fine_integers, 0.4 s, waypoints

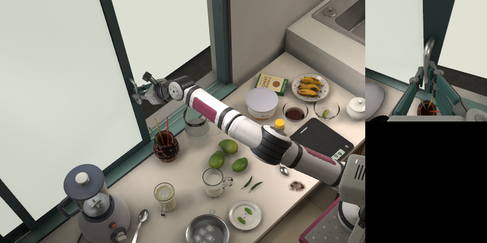R 1081 324 1179, 79 26 -56, 32 -95 1, 9. Camera 46 829 2485, 50 -33 -80, -65 -75 -10
108114,32412,117878,-26124,-4432,-13972,940

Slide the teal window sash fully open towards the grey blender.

108195,34813,117995,-26009,-4567,-14049,14
